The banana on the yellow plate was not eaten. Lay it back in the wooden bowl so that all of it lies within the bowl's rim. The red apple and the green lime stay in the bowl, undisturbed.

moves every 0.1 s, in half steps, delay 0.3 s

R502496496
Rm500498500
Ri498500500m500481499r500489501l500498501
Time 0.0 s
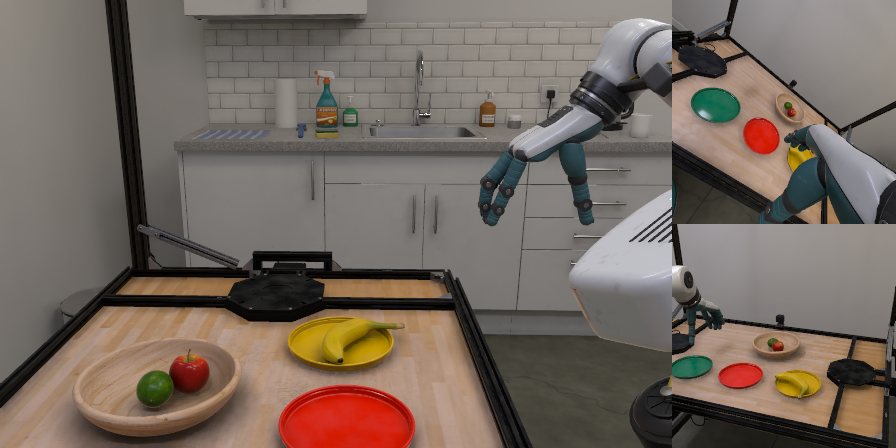C516 R562550430500600500400500504096t515488623i521606624m504606625r487607622l472604602e648552427

Ri496500500m500456485r500458494l502476507
Ri495500500m502444462r502436467l506446496
Rm502457456r503448447l507438468
Ri498500500m502481468r502477454l504461454
Rr501496475l502488462
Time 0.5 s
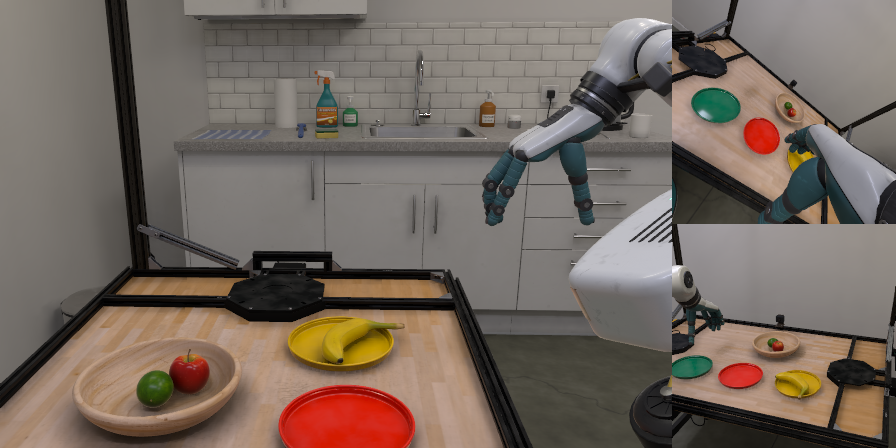C516 R562550430500600500400500504081t515488623i518606624m504563611r488564615l474579609e648552427

Rm500499494r500500493l500501483
Rm500500495r500500498
R503492498r500500498
R506480499501500502500l501500499e504490511
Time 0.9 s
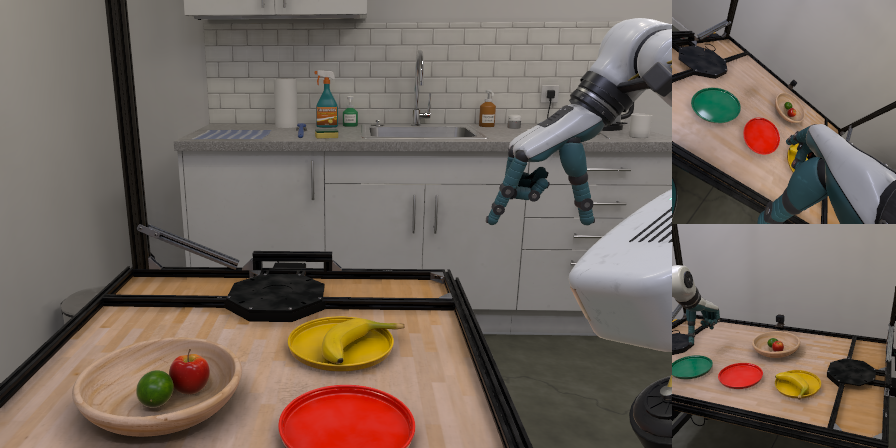C516 R563550430500600500400500504072t515488623i516605624m506544579r490540568l478539563e648552427

R508466498e509474515
R510452497e512456521
R507444496501500502500e510444517
R503436498e511434510
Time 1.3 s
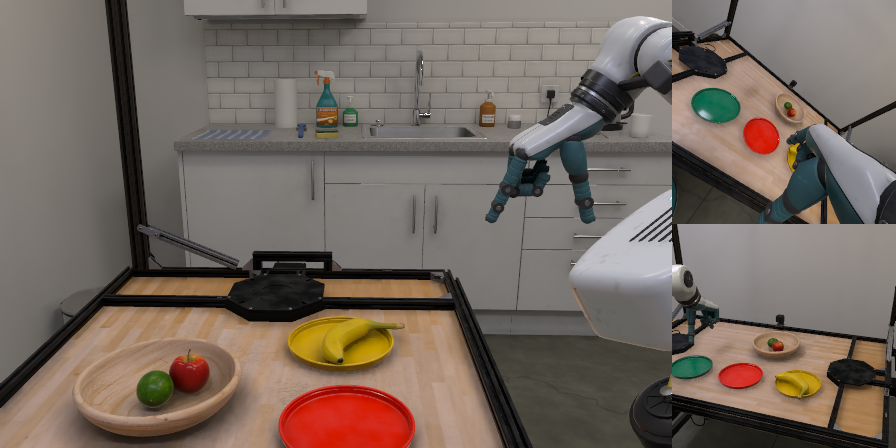C516 R563547430499600500400499504072t515488623i516605624m506544574r490540566l479539560e650549427

R501442497e508438514
R501446497e507442517
R501450497e508446521
R501452497e508448521
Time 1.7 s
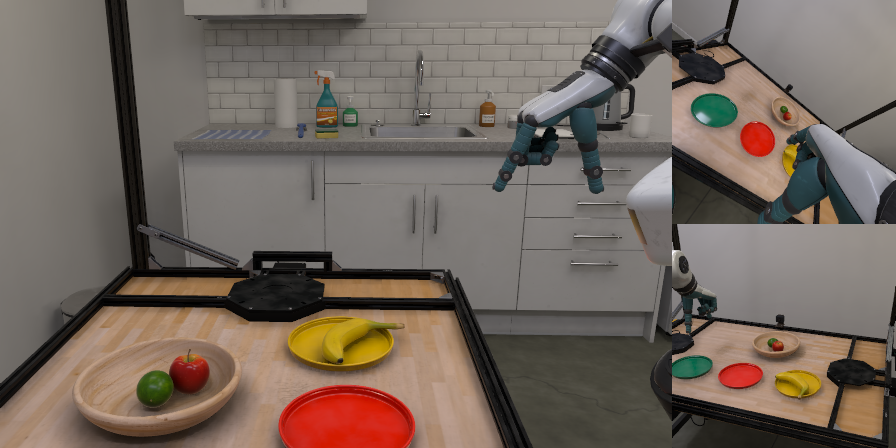C516 R564535430498600500400498504072t515488623i516605624m506544574r490540566l479539560e652535428

R501450497e506446518
R500450496e506448518
R500450496e506446518
R498452497500500500500e503448521
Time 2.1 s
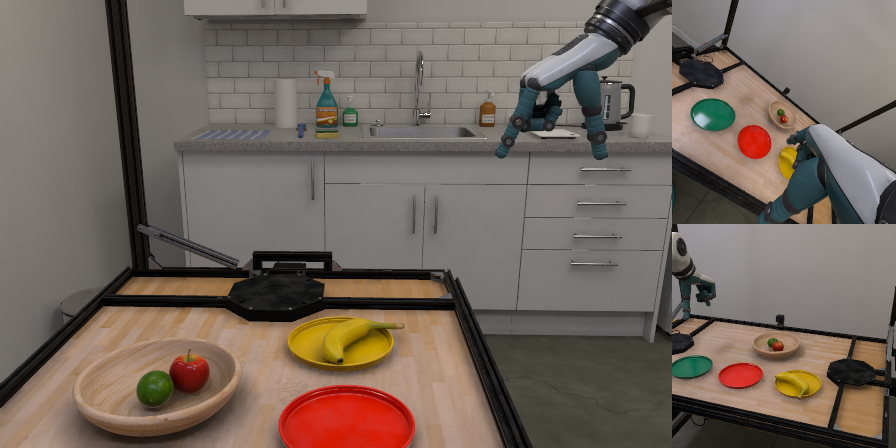C516 R564525430499600500400499504072t515488623i516605624m506544574r490540566l479539560e654523430

R496452498e501446518
R496454498e501448518
R496458498500500500500e501454521
R496468498499500498500e498464529
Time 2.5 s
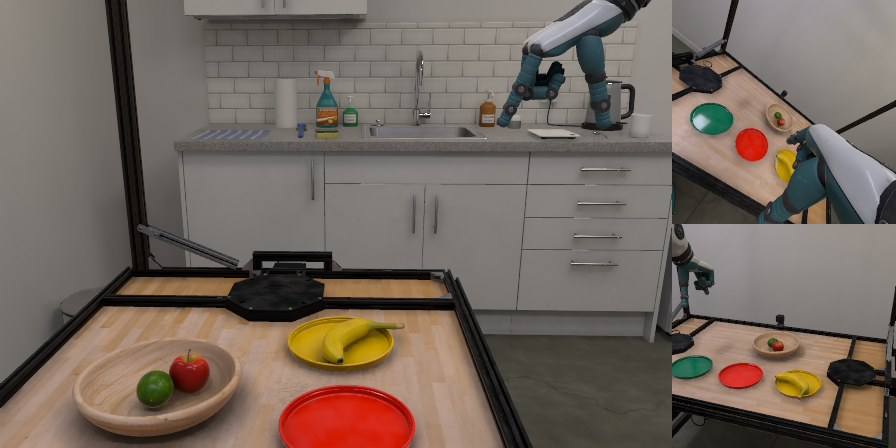C516 R564517430499600500400499504072t515488623i516605624m506544574r490540566l479539560e656511432

R495480496e495478526
R495492496
hold
hold
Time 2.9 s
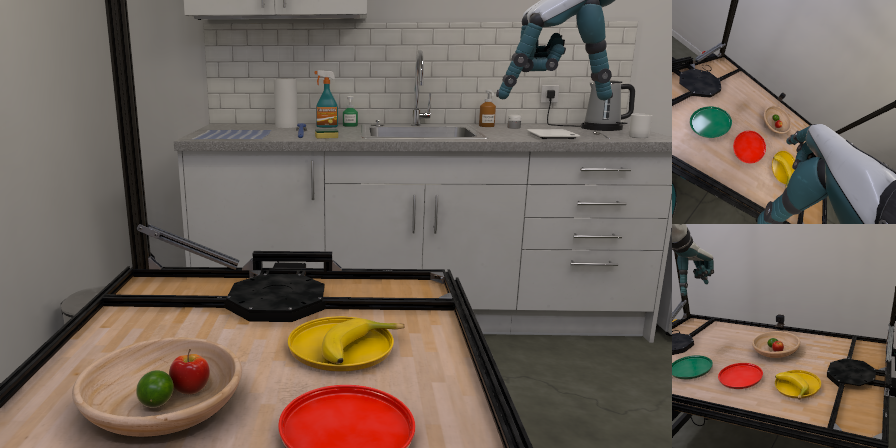C516 R563510430500600499400500504072t515488623i516605624m506544574r490540566l479539560e656502435

hold
R501494497
hold
R497496499
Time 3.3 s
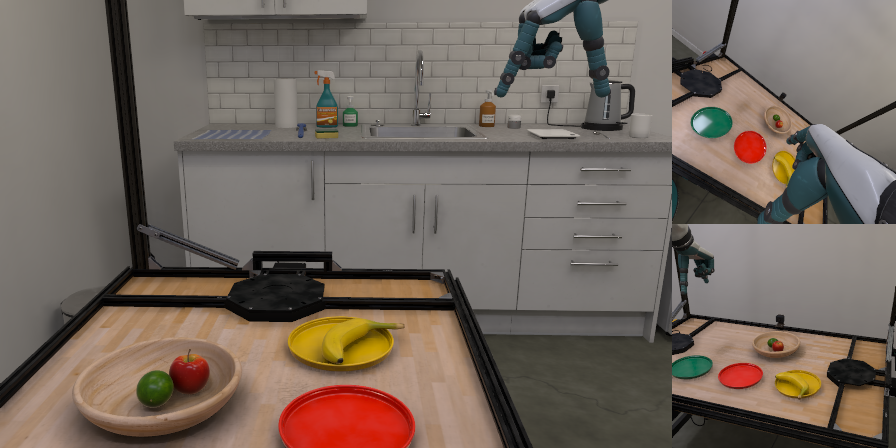C516 R563510430500600499400500504072t515488623i516605624m506544574r490540566l479539560e656502435

R492494502
R482494508499500503500
R469492518500500504500
R458494527500500507500
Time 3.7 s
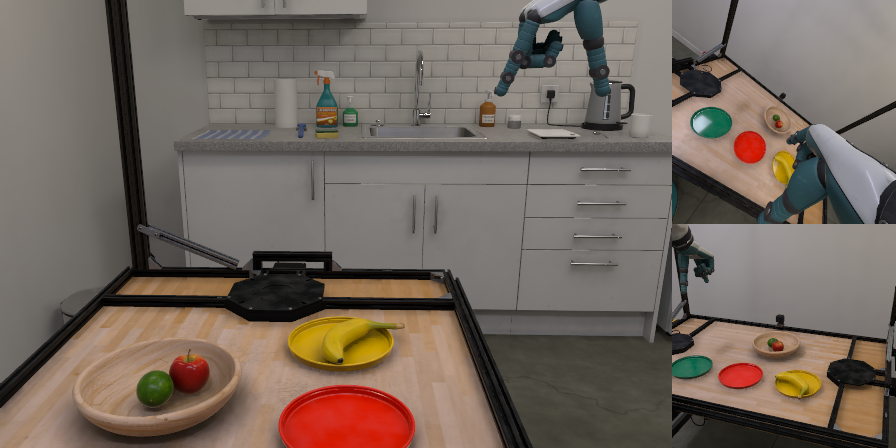C516 R562510431500600499400500504072t515488623i516605624m506544574r490540566l479539560e655502436

R446496534498502508500
R437500542496502509500
R426502551494504510500
R417510556494504510500
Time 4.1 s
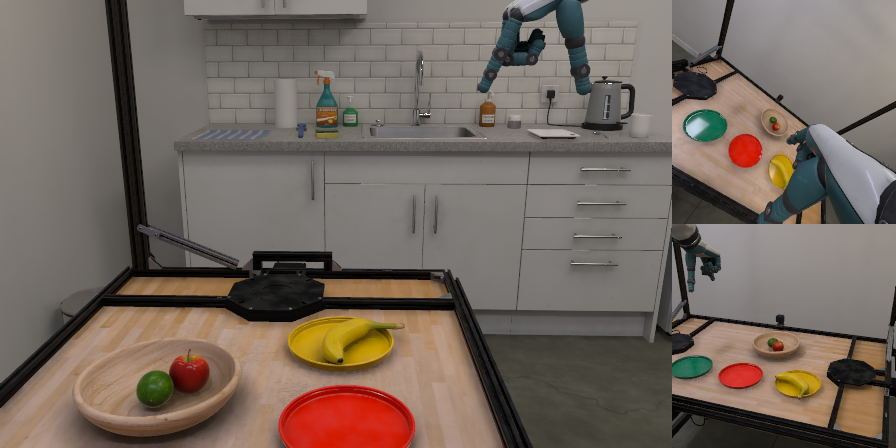C516 R556510435496600499400496504072t515488623i516605624m506544574r490540566l479539560e649503442

R409520563493506511500
R404532569493508511500
R402546574493512511500
R400562578492514510500
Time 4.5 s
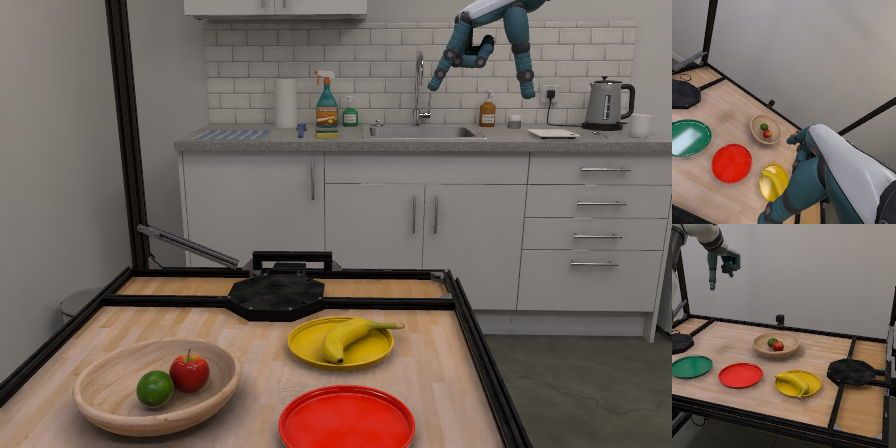C516 R540512446490599495401490507072t515488623i516605624m506544574r490540566l479539560e637508452

R404578580489516509500
R406594581491516508500
R414608579491518505500
R424620575492520502500
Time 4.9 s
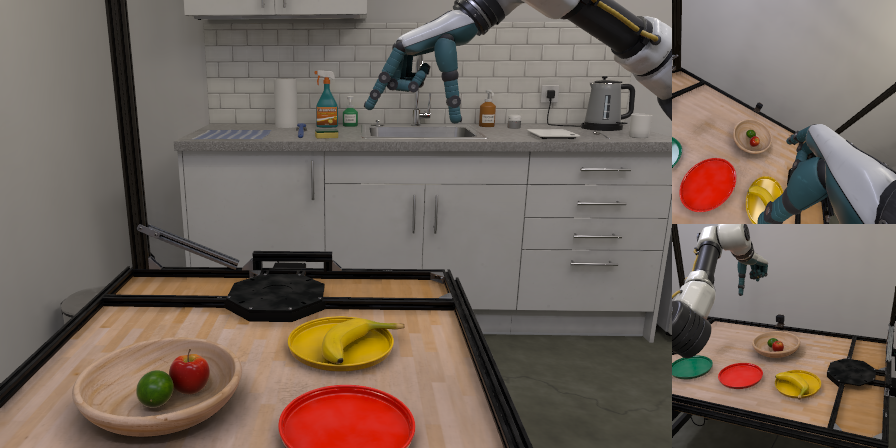C516 R520523461483598489402485515072t515488623i516605624m506544574r490540566l479539560e621521462

R435632571493522500500
R447642564494522497500
R460648558494520494500e461596500
R473648549496520493500e471598494
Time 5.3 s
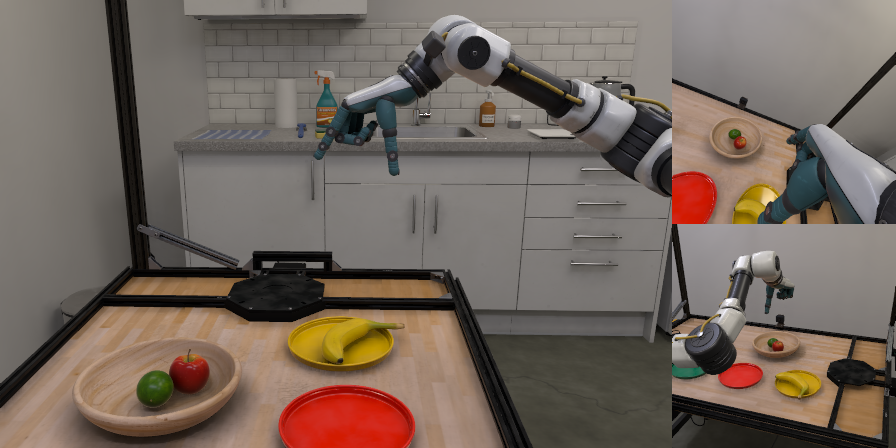C516 R504546477479596484406484529072t515488623i516605624m506544574r490540566l479539560e608540467

R483642538498518492500
R495632531498516492500
R502624522498514492500
R507604517500512493500
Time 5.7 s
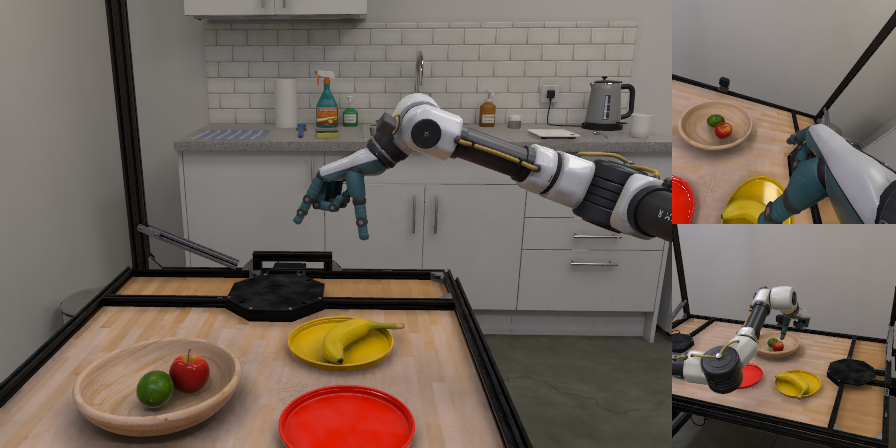C516 R495579490481597482410490543072t515488623i516605624m506544574r490540566l479539560e602558466

R509586511501510495500
R511562507501508495500
R508540502
R504518500
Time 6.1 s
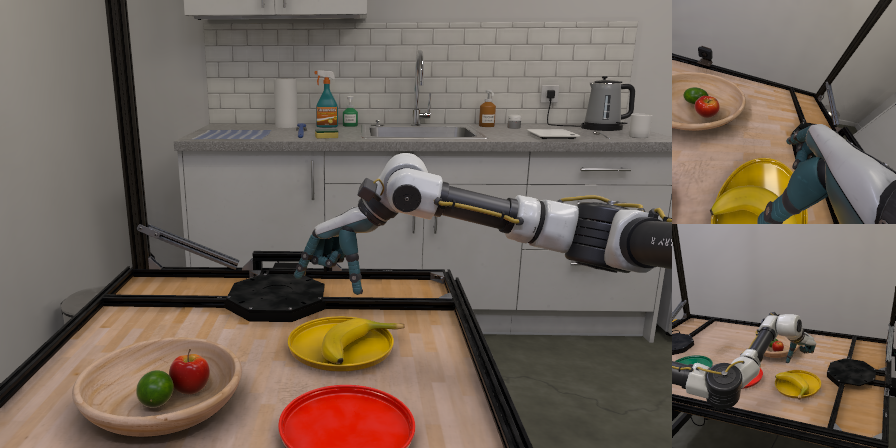C516 R496602494485597482414496551072t515488623i516605624m506544574r490540566l479539560e601570464

R503504498
hold
hold
hold
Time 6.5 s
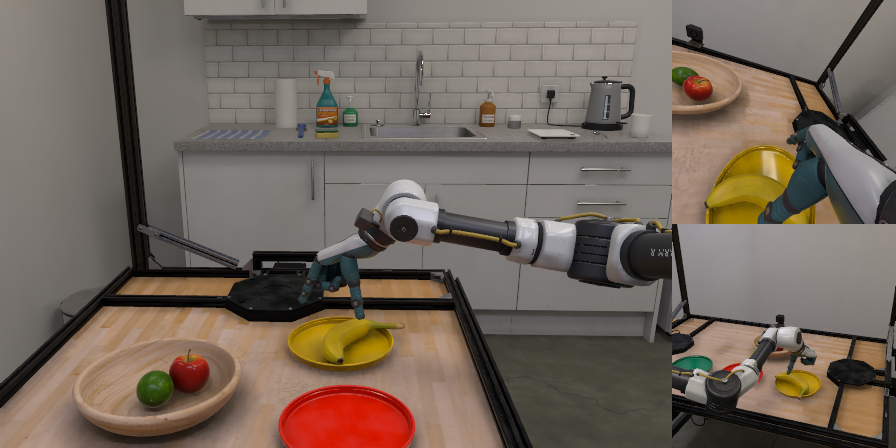C516 R497608495486597483415497552072t515488623i516605624m506544574r490540566l479539560e601573463

hold
R503494498
R505492497
R506490494
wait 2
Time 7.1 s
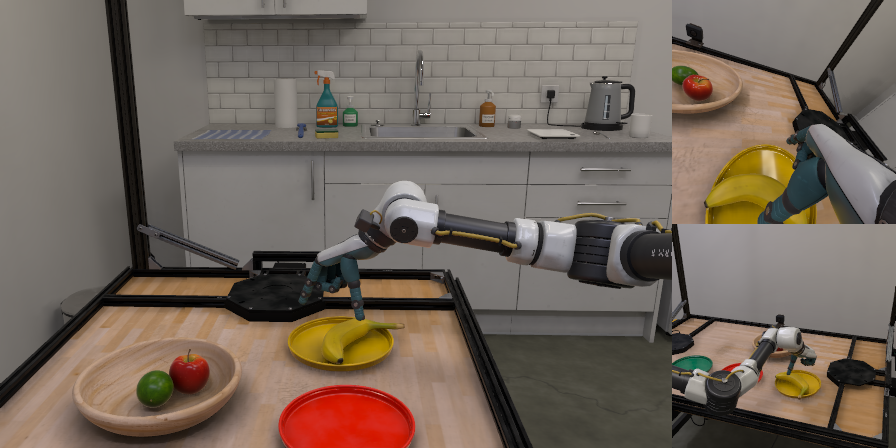C516 R497608495486597483415497552072t515488623i516605624m506544574r490540566l479539560e601573463

hold
R508496498501502497500t500509501i499491501
R514498496501502495500t500512501i499489501
R522510494503504489500t500513501i500487501
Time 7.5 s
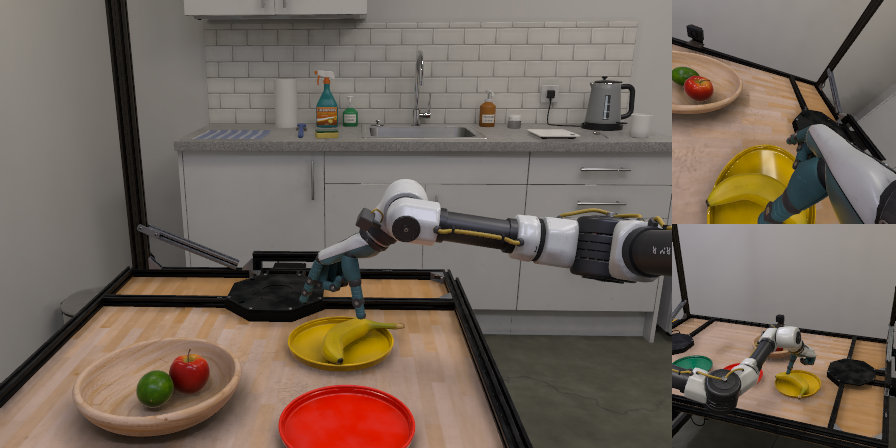C516 R497607494486597483415497552072t515488623i516605624m506544574r490540566l479539560e602571463

R525524492502504485500t500512500i500487500
R521536492503504489500t500513500i500487500
R512540493503504498500t500502500i500498500
R507536496t500514500i501488500m500500498r500500499l500500499
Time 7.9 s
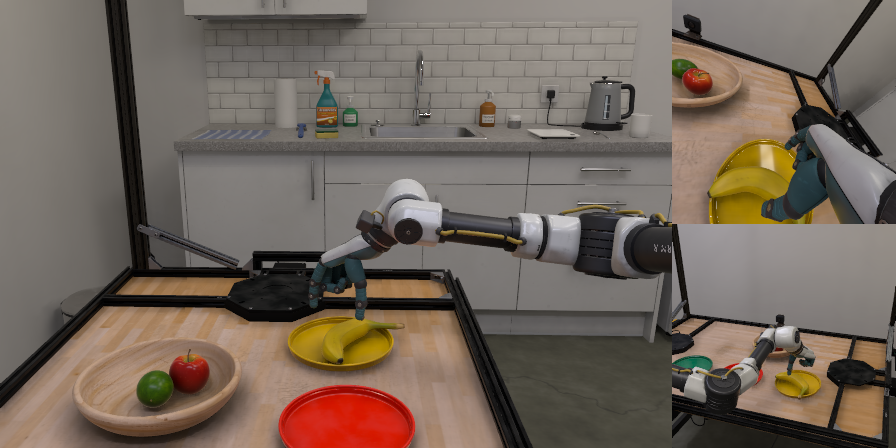C516 R501610494492598484416502554050t515502624i515590625m506544574r490540566l479539560e603571464

R505528497t500504500i500496500m501500500r500501500
R503520498499500503500t500503500r500501500
R502514496t500505499i500494499m500500501
R503506498t500501500i500501500r500499500l500500501
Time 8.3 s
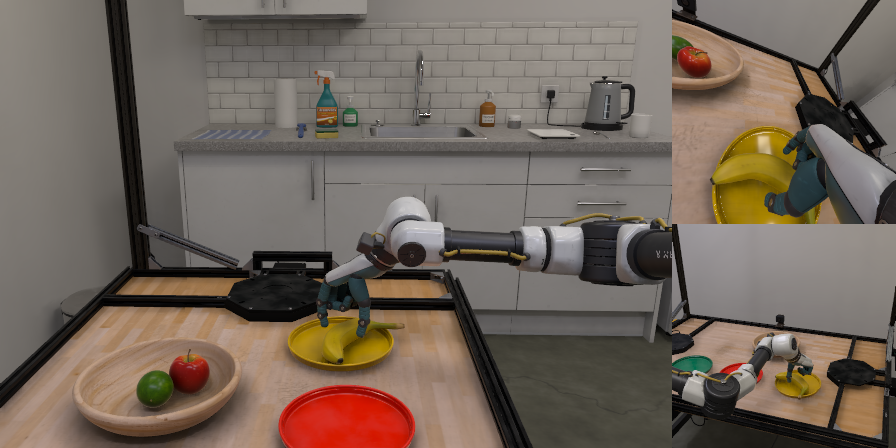C516 R502618493493599486417502556032t515514625i515578625m506544573r490540566l479539559e604574463

Rt500501500r500499500
Rt500498500
hold
Rt500499500
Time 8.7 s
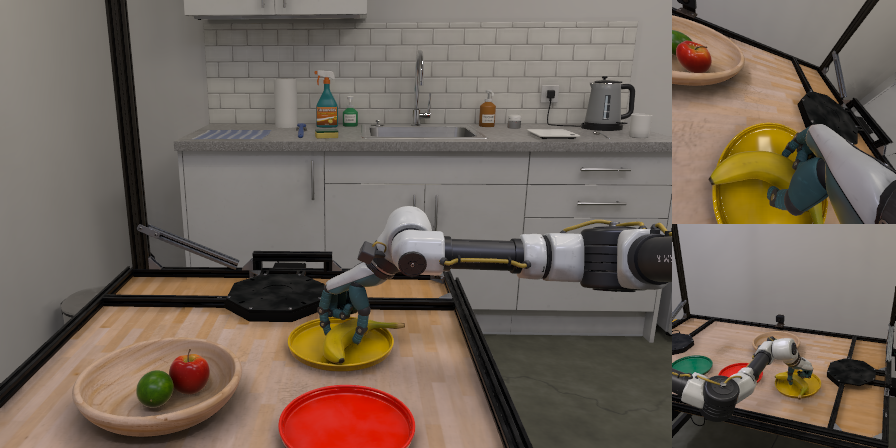C516 R502621493492599485417501556031t515515624i515579625m506544574r490540566l479539560e605575462

Rt500512500i500488500
hold
Rt500512500i500488500
Rt500503499i500496499l500500499
Rt500508498i501490498m500500498r500501498l500500498
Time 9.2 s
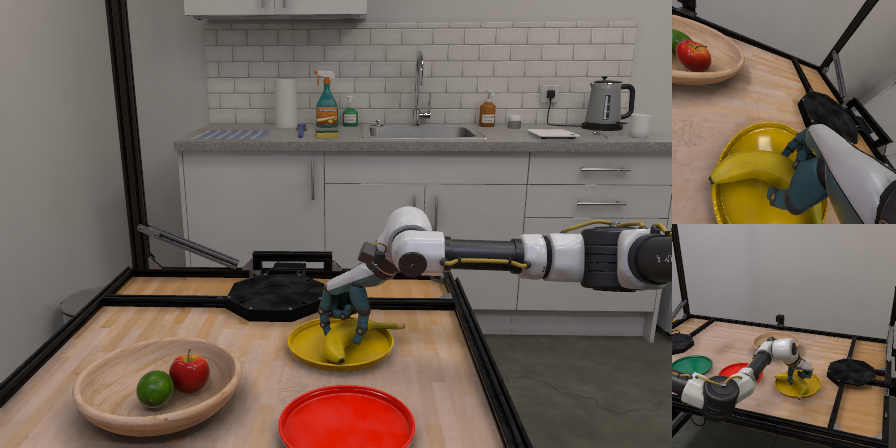C516 R502621493492599485417501556025t515520625i515575626m506544574r490540566l479539560e605575462

Rt501511498i502488498m500500497r500500497l501500497
Rm500500497r500500497
Rm500500497r500500497l501501497
Rm500500497r500500497
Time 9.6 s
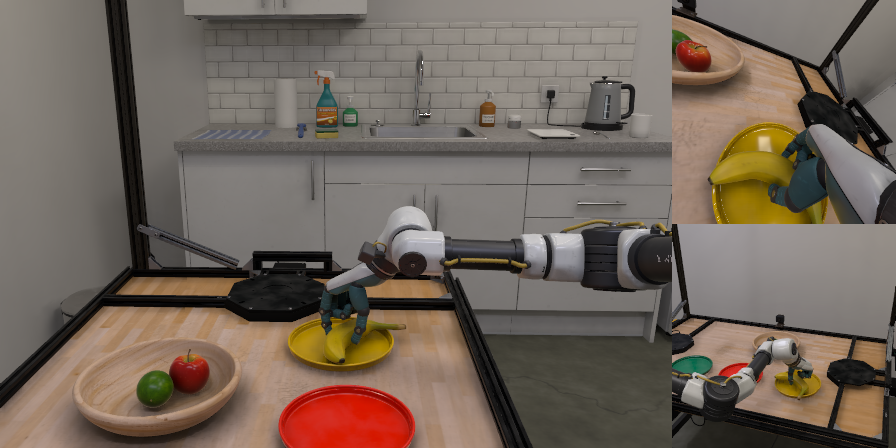C516 R502621493492599485417501556024t515520624i515574626m506544573r490540564l478539558e605575462

Rm500500497r500500497l500500498
Rm500500497r500500497l500500498
R501494497m500500497l500500498
R501480497m500500497r500501498l500501498
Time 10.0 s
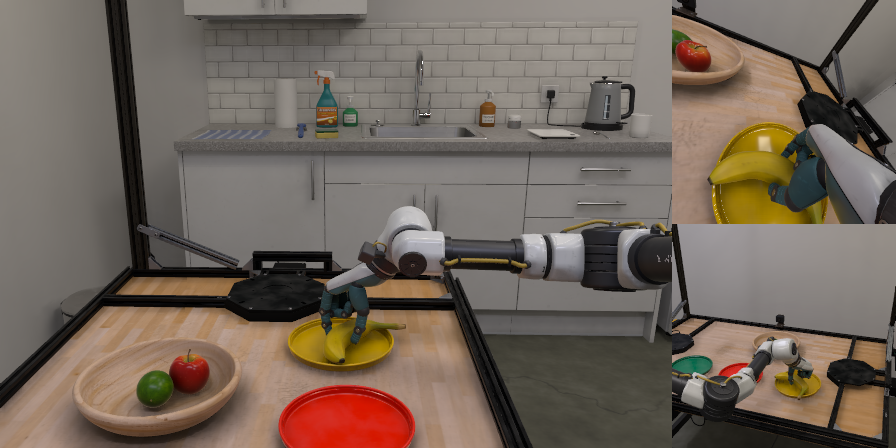C516 R502621493492599486417501556023t515521625i515574626m506544569r490540561l479540555e605575462

R497464495502500499500m500500497r500501498l500501498
R486440492m500501498
R470426485502502499500m500501498r500501499
R455414475504504502500
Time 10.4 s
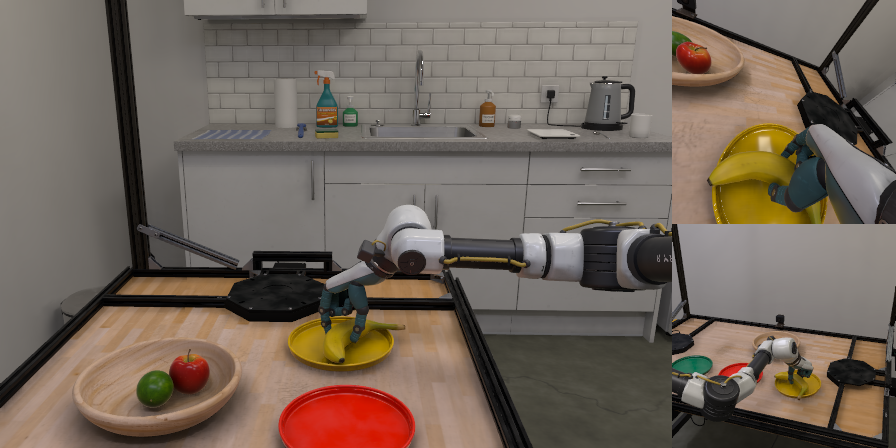C516 R501617493492599486417502556023t515520625i515574626m506544565r490541558l478541552e604574463

R444414464504506507500r499502499
R432422456505506509500
R420434452506506506500
R412446450506506506500
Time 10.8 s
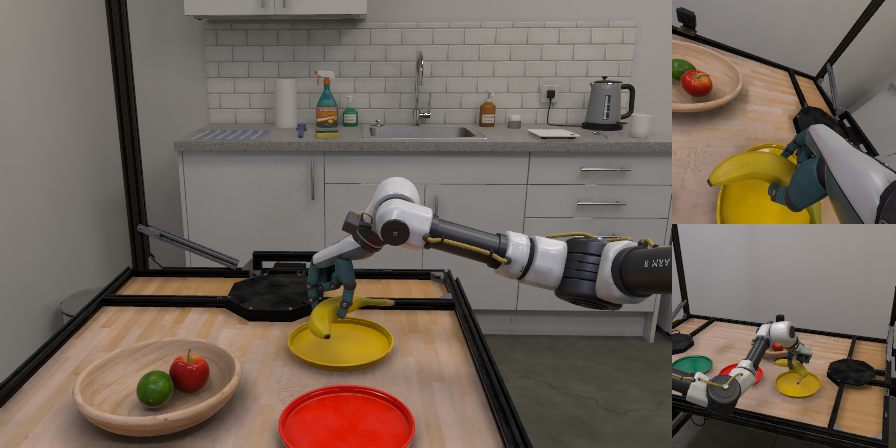C516 R491601488489599488419498558024t515520625i515573626m506545563r490542557l478541552e591582457

R406454447506508506500
R406462447509508507500
R403468446509508507500
R404474448509508507500
